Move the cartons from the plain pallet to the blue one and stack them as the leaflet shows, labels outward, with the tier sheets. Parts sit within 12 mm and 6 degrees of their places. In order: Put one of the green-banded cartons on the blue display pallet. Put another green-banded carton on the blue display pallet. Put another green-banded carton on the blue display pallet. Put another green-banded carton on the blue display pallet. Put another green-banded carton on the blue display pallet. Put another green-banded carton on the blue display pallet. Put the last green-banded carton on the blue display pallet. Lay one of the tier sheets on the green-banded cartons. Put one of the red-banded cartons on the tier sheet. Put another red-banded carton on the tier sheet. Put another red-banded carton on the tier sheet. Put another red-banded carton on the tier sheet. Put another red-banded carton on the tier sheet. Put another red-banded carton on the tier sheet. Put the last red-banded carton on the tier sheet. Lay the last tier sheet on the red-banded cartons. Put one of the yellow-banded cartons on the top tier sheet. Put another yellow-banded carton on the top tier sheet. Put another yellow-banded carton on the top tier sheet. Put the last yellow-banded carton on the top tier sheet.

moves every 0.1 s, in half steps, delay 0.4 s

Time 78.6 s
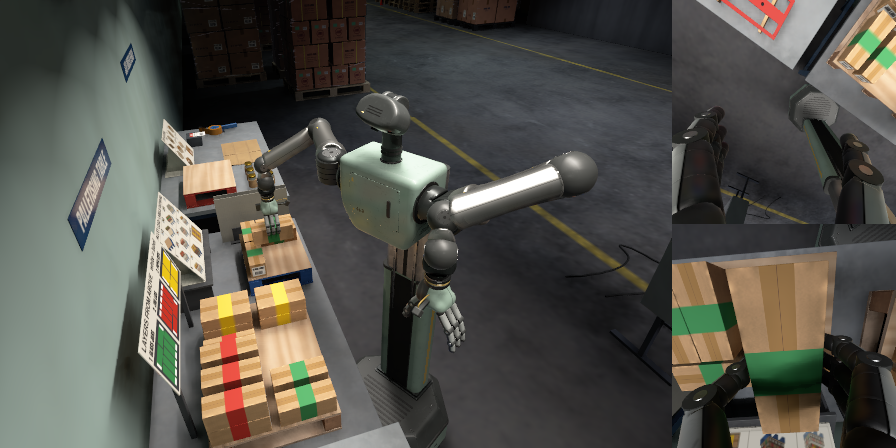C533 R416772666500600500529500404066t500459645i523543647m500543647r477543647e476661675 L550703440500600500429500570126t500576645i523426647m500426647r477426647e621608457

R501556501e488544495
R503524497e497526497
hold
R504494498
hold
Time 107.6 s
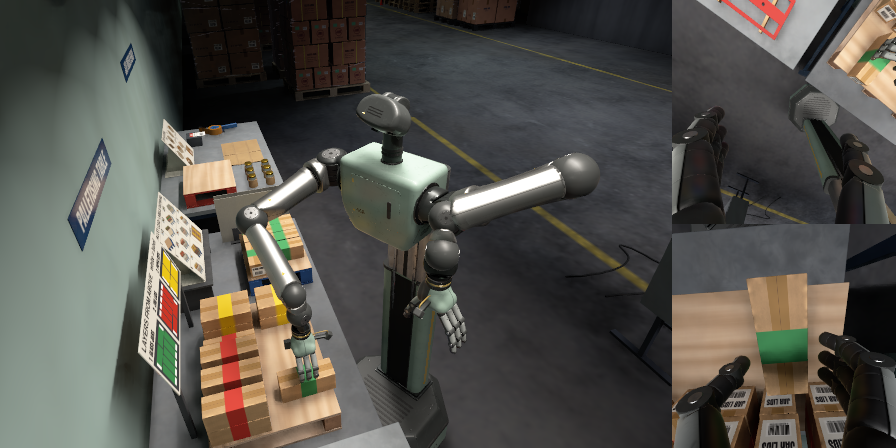C533 R462791480500600500530500405079t500451645i523548647m500548647r477548647e427681533 L550703440500600500429500570126t500576645i523426647m500426647r477426647e621608457

R500516503e506512500
Re503506500
hold
hold
Rt500502500i500499500m500498500r500499500
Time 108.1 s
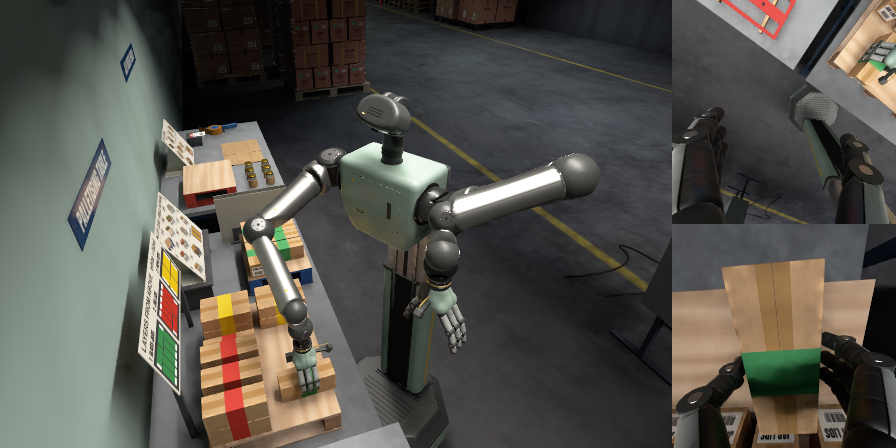C533 R462803480500600501530501405079t500451645i523548647m500548647r477548647e431688531 L550703439500600500429500570126t500576645i523426647m500426647r477426647e621608457

Rt500505500i500495500m500495500r500495500
hold
Ri500495500m500495500r500495500
Rt500498500i500495500m500495500r500495500
Ri500495500m500495500r500495500
Rt500505500i500498500m500498500r500498500
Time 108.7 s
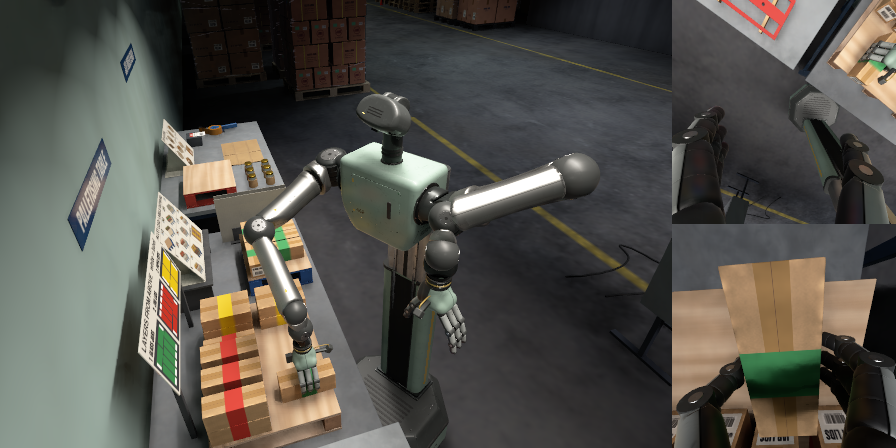C533 R462803480500600501530501405073t500454645i523544647m500544647r477544647e431688531 L550703439500600500429500570126t500576645i523426647m500426647r477426647e621608457

Rt500515499i500494500m500494500r500494500
Rt500525497i500490499m500490499r500490499
Rt500526496i500488498m500487498r500488498
Rt500526495i500485498m500485498r500485498
Rt500525496
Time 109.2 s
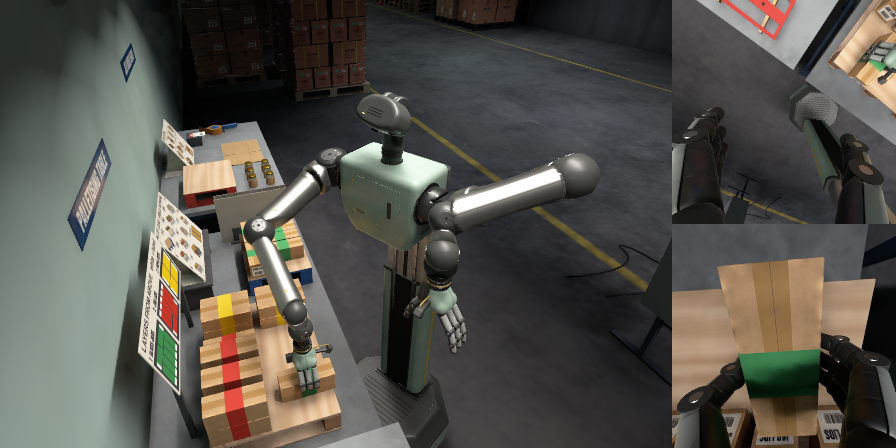C533 R462803480500600501530501405069t500454645i523541647m500541647r477541647e431688531 L550703439500600500429500570126t500576645i523426647m500426647r477426647e621608457

Rt500524496i500486498m500486498r500486498
Rt500523496r500487498
R500498503t500522496i500487498m500487498
R500494503r500488499
R499468504t500521497i500488499
R498434506
R491400508
R485378516e462426522
